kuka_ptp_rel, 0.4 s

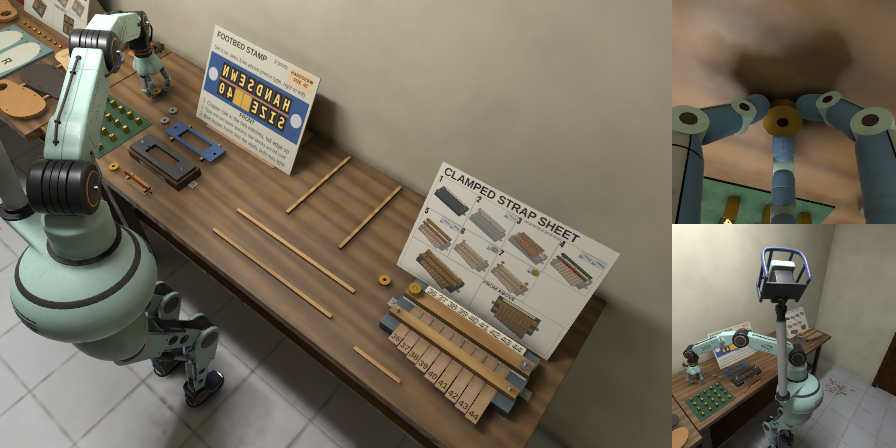R joints -42 63 47 -6 63 143, 490 458 835, 1 0 -100, -15 -99 -1, 23, tips 0 -21 146, 17 9 146, -17 9 146. Torso joints 268. Base. Camera -237 -932 1954, 47 39 -79, 64 -77 0

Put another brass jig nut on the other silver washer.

PTP_REL {A1 -0.07, A2 -0.73, A3 0.18, A4 0.02, A5 0.56, A6 0.00}
GRIP(8.9)
SET_index({index_x 0.9, index_y 0.3, index_z 0.5})
